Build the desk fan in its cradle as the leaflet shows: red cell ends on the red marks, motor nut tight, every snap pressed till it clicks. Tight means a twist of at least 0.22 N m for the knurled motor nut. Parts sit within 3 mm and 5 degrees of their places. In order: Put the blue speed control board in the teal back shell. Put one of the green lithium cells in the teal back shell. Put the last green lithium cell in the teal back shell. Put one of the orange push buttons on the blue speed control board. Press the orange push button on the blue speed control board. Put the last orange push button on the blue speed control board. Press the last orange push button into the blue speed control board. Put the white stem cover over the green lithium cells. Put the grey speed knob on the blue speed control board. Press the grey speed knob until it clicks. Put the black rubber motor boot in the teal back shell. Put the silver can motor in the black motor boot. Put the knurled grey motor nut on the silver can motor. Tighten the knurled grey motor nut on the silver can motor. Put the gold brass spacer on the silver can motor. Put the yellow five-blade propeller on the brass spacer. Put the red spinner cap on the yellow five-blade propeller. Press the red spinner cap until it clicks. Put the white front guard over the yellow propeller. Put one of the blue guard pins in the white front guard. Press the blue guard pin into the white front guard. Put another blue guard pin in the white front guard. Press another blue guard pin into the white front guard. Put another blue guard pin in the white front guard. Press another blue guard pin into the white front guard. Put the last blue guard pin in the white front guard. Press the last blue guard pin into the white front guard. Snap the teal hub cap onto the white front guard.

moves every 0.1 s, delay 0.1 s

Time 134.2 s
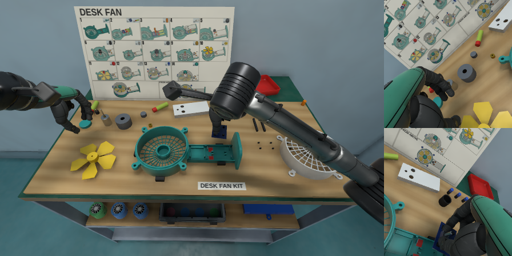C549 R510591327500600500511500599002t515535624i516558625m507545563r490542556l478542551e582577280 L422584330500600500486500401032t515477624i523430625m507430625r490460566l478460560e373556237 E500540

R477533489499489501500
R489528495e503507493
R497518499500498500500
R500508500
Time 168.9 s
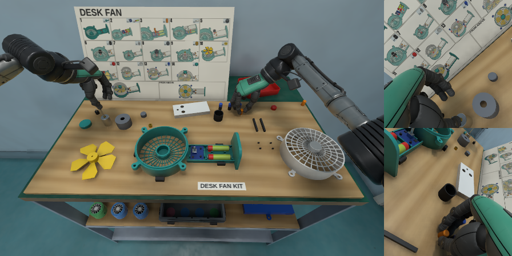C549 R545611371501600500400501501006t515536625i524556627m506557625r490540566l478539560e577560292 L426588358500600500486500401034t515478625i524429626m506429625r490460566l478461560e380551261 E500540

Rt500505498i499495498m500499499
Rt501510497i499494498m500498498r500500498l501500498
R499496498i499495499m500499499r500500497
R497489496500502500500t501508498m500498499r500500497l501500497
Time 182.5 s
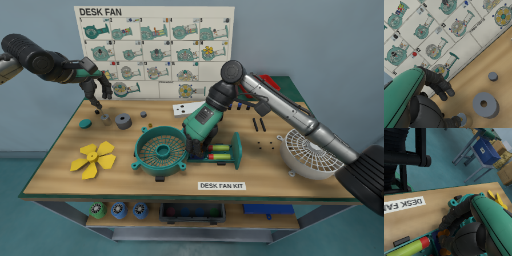C549 R505605321499600501423500437003t515538624i524556625m506556625r490543556l478542551e580573283 L426588358500600500486500401034t515478625i524429626m506429625r490460566l478461560e380551261 E500540

R501506500500500502500
R500505500
R500504500
Rt500508498m499493497
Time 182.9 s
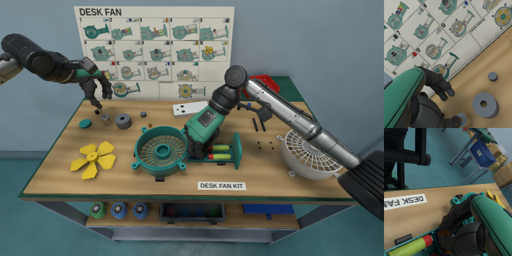C549 R505608322496600501423497436003t515538624i524556625m506556625r490543556l478542551e581574282 L426588358500600500486500401034t515478625i524429626m506429625r490460566l478461560e380551261 E500540

R500501500
hold
hold
Rt500504499i499498500m500497499
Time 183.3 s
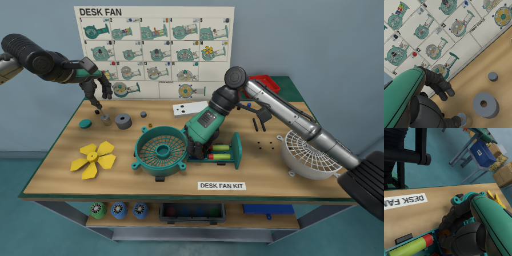C549 R505608322496600501423497437003t515538625i524556625m506555625r490543556l478542551e581574282 L426588358500600500486500401034t515478625i524429626m506429625r490460566l478461560e380551261 E500540

Rt500499500i500499500m500501500
Ri500501500
Rt500498500i500502500m500502500
Rt500498500i500503500m500502500
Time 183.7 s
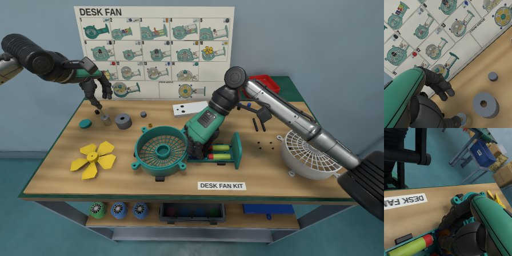C549 R505608322496600501423498437006t515536625i524558626m506556625r490543556l478542551e581574282 L426588358500600500486500401034t515478625i524429626m506429625r490460566l478461560e380551261 E500540

Rt500497500i500503500m500503500
Rt500497500i500504499m500505500
hold
Rt500498500i500501500m500502500r500500503l500500502
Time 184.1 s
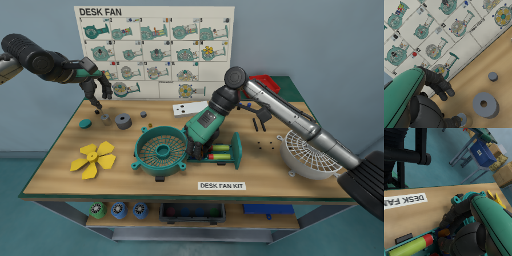C549 R505608322496600501423498437014t515533625i524562625m506561625r490543556l478542551e581574282 L426588358500600500486500401034t515478625i524429626m506429625r490460566l478461560e380551261 E500540

Rr500497506l500499503
R500497500r500499504
R500492500i499499500m501500500r500498505l501498505
R500488500r500499505l500499503
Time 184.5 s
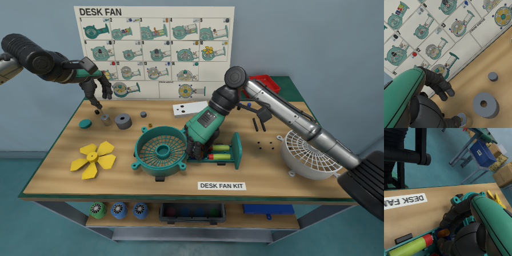C549 R505607322496600501423497437015t515532625i524562625m506561625r490541561l478540555e581574283 L426588358500600500486500401034t515478625i524429626m506429625r490460566l478461560e380551261 E500540

R500487499l500500503
R497490496500500499500l500500502
R490494491499500496500r500500501
R488499490499500495500
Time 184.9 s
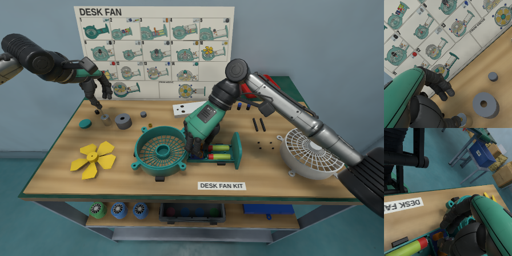C549 R504603320498600500423499437014t515532625i523561625m507561625r490540566l478540558e580573284 L426588358500600500486500401034t515478625i524429626m506429625r490460566l478461560e379551261 E500540

R492502494l501500501
R498505498
R501509500l501499501
R501509500
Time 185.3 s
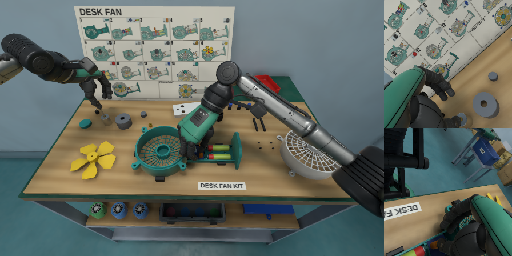C549 R502604319501600500423501437014t515533625i523561625m507561625r490540566l479539559e578573284 L426588358500600500486501401034t515478625i524429626m506429625r490460566l478461560e380551261 E500540

R501508500
Rt500499500
hold
hold
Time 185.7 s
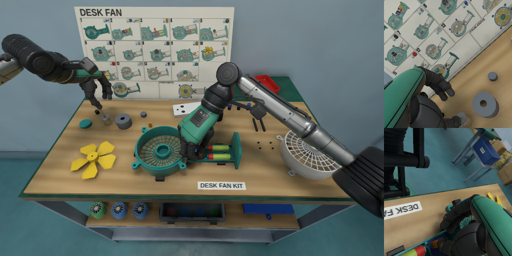C549 R502604319501600501423501437013t515533624i523561625m507561625r490540566l479539560e578573284 L426588358500600500486501401034t515478625i524429626m506429625r490460566l478461560e380551261 E500540

R500495500
R500483502499502500500t500495500i500504500m500504500
R499473511500511501500t500489500i500509500m500509500
R498472520500522501500t500486500i500514500m500514500
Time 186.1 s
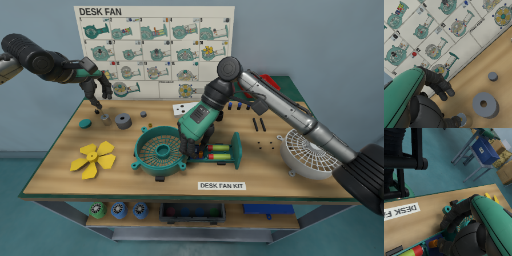C549 R502599320501600500419501441022t515528624i523565625m507565625r490540566l479539560e579572285 L426588358500600500486500401034t515478625i524429626m506429625r490460566l478461560e380551261 E500540

R497480528500531501500t500484500i500516500m500516500
R497488533500535500500t500483500i500517500m500517500
R497496535500537500500t500485500i500515500m500515500
R496500535500538500500
